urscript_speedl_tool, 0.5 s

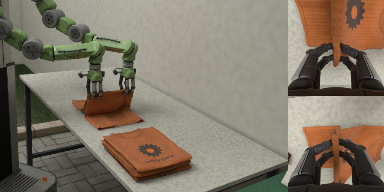R -216 645 1734, 0 100 0, -52 0 86, 4, tips 18 -10 145, 18 9 145, -18 10 144, -18 -10 144. L -48 644 1835, 0 100 0, -52 0 86, 4, tips 19 10 145, 18 -10 145, -18 -10 145, -18 10 145. Base. Camera 775, 3 34 94, 100 -8 0

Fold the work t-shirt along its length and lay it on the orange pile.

speedl(in_tool([0.001, 0.005, -0.002, 0.00, 0.00, 0.00]), a=5) # right
rq_move(255) # right
set_thumb([0.000, 0.000, 0.000]) # right
set_index([0.000, 0.000, 0.000]) # right
set_middle([0.000, 0.000, 0.000]) # right
set_ring([0.000, 0.000, 0.000]) # right
speedl(in_tool([0.001, 0.006, -0.003, 0.00, 0.00, 0.00]), a=5) # left
rq_move(255) # left
set_thumb([0.000, 0.000, 0.000]) # left
set_index([0.000, 0.000, 0.000]) # left
set_middle([0.000, 0.000, 0.000]) # left
set_ring([0.000, 0.000, 0.000]) # left
set_base([0.054, -0.040, 0.002])
